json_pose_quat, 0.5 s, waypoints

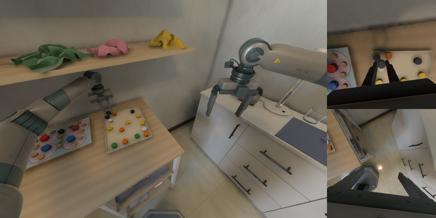R 515 -271 240, 0 0 -100, 0 -100 0, 128. L 711 402 64, 0 0 -100, 55 -83 0, 30. Base. Camera 141 1 585, 76 1 -65, 1 -100 0
{"right": {"position": [0.515, -0.271, 0.240], "rotation": [0.000, -1.000, 0.000, 0.001], "gripper": 0.128}, "left": {"position": [0.711, 0.402, 0.064], "rotation": [0.002, -0.958, -0.288, -0.003], "gripper": 0.030}, "base": [0.000, 0.000, 0.000]}

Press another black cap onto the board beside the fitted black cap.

{"left": {"position": [0.588, 0.566, 0.063], "rotation": [0.002, -0.957, -0.289, -0.001], "gripper": 0.000}}
